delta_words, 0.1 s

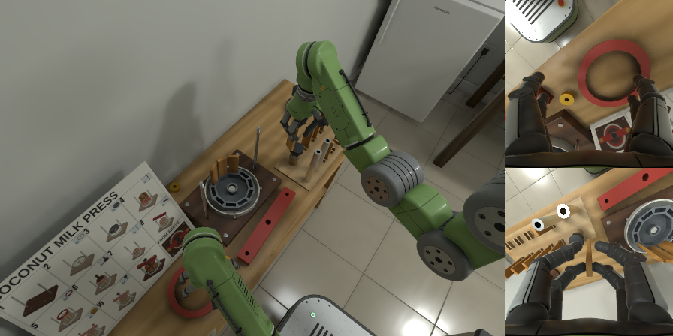R 169 700 576, 1 100 1, -87 1 -49, 17, tips 19 -17 147, 18 17 146, -18 10 145, -18 -10 145. L -66 865 190, 0 100 0, -96 0 -28, 126, tips 18 74 147, 18 -74 146, -18 -74 147, -18 74 146. Base. Camera 928, 4 84 54, 100 -5 0

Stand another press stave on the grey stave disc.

R left 45 down 11 near 37 tipnear 1 cw 4 open 1t500500501i500500499m500484492r500516492 L right 0 tipaway 0t500500500i500500500m500500499r500500500 B500500500
